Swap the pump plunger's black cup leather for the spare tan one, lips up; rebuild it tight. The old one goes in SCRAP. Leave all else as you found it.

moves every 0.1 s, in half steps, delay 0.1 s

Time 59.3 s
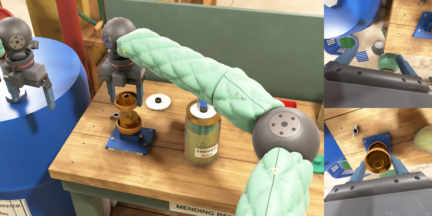C539 R470680478500600500597500475070e553627381 L405676474500600500593500464110e302641402

R501514498
R501520498
R502520497
R500532496
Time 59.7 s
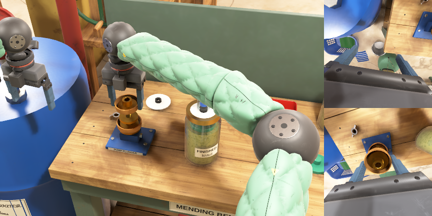C539 R470684478500600500597500475070e553629381 L405676474500600500593500464110e302641403

R501540498
R501532498
R501516498500500500528
R500504496
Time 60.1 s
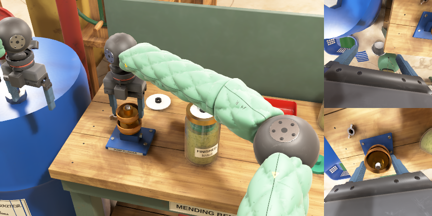C539 R470692478500600500597500475070e554633382 L405676474500600500593500464110e302641402

R500498496
hold
hold
hold
R501468498
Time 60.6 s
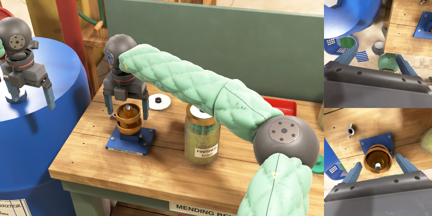C539 R470693478500600500597500475098e554633383 L405676474500600500593500464110e302641402

R500440500500500500464e475480504
R492426514
R481432533
R467456560
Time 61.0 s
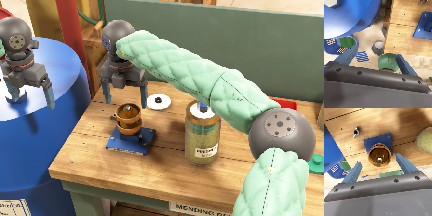C539 R468681481500600500597500475088e551628382 L405676474500600500593500464110e302641402

R459484578
R458506584
R461518579503500499500
R471544557
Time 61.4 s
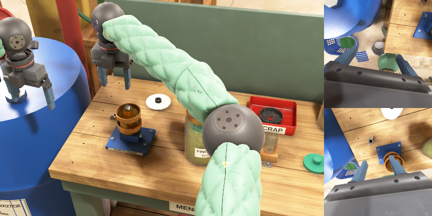C539 R460679498500600499597500475062e531631389 L405677474500600500593500464110e302641403

R482570536
R492588518
R499592506
R501574498
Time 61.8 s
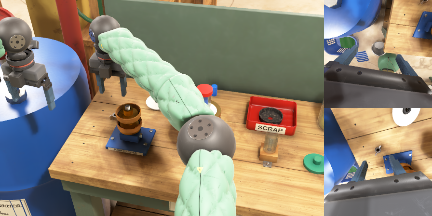C539 R456695505500600500597500475062e519641394 L405676474500600500593500464110e303640403

R500554496
R500528496
R502506497
hold
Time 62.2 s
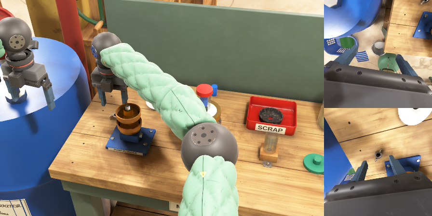C539 R456705505500600500597500475062e521648395 L405676474500600500593500464110e302640402

hold
hold
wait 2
R503496495
hold
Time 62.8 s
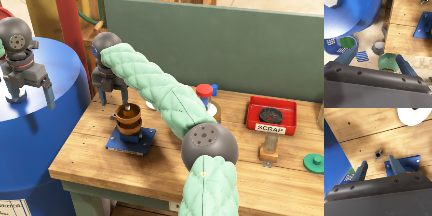C539 R456705505500600500597500475062e521648395 L405676474500600500593500464110e302640403

hold
hold
R499520497500506500500
R500542496500514500500
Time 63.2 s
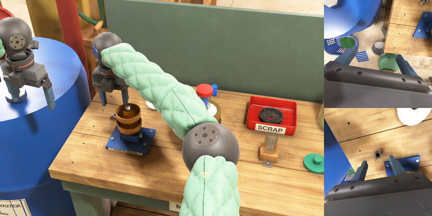C539 R456705505500600500597500475062e521648395 L405676474500600500593500464110e302640403

R502550497500514500500e477534507
R504544498500512500500e478534506
R500526496500508500500
R500514496
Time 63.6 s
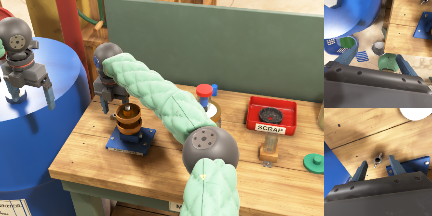C539 R456715505500600500594500466062e522651395 L405676474500600500593500464110e302641403

hold
hold
R502496497502500501460
R502496497502500501460
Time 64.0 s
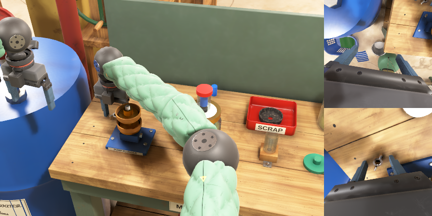C539 R456717505500600500594500465062e522653396 L405676474500600500593500464110e302641403

R502496497500500500460
R499496497500500500460
R499496497500500500475
hold
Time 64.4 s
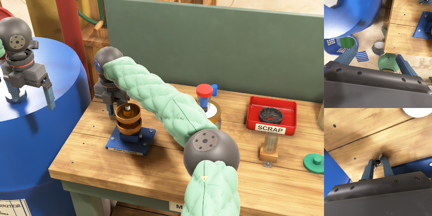C539 R456717505500600500594500465025e522653396 L405676474500600500593500464110e302641403

R502496497
hold
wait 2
R502468497
R502436497
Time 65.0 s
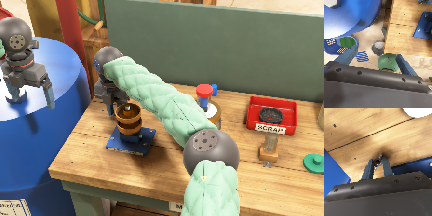C539 R456717505500600500594500465024e522653396 L405676474500600500593500464110e302641403

R502408497
R500398496
R500390496
R502392492
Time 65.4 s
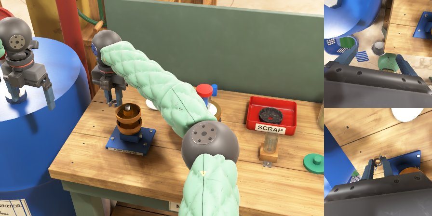C539 R456701505500600500594500465024e521645394 L405676474500600500593500464110e302641402

R510398478
R520412461
R535440437e556462479
R542466416
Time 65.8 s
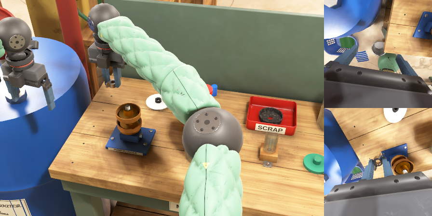C539 R458680501500600500593500464024e524634391 L405676474500600500593500464110e302640403

R548486405
R545498411
R533518431
R520532458
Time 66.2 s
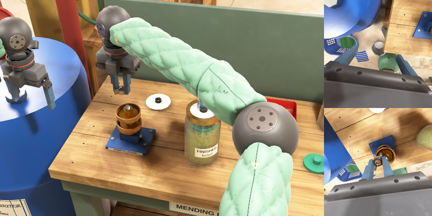C539 R467676483500600501594500465024e547626383 L405676474500600500593500464110e302641403

R507524481
hold
R500498496
hold
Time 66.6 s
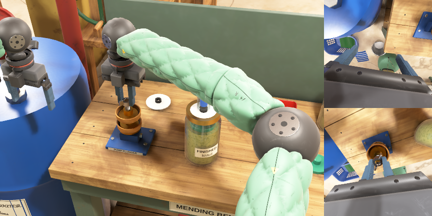C539 R470681478500600500594500465024e553627381 L405677474500600500593500464110e302641402

hold
R502500497
R501504498
R501508498
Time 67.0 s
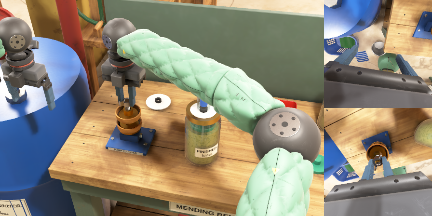C539 R470681478500600500594500465024e553627381 L405676474500600500593500464110e302641403

R502508497
R502506497
R504504498500506500500
R502502497500544500500
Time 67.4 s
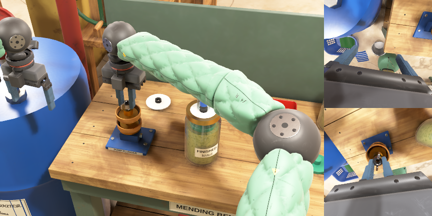C539 R470683478500600500594500465023e553628381 L405676474500600500593500464110e302641402

R502502497500586500500e479488504
R502502497500608500500
R504500498500612500500
R504498498500612500500
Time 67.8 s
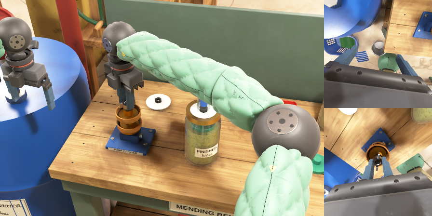C539 R469683478500600500564500423023e552624380 L405676474500600500593500464110e302641403

R505498496500610500500e474480501
R505496496500610500500
R505494496498612499500
R506494494498614499500e469478501
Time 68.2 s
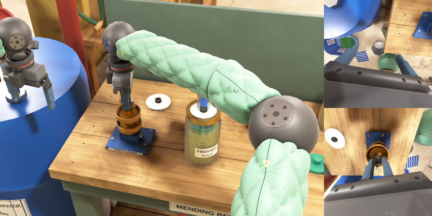C539 R469683478499600501488501401023e549618378 L405676474500600500593500464110e302641403

R504492493500604500500e469478501
R504490493500566500500e475490504
R504488493498526499500
hold
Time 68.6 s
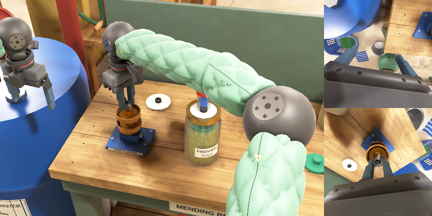C539 R470683479499600501428500431023e546612376 L405677474500600500593500464110e302641403

hold
R505492491498500499539
R504494489
R500494477
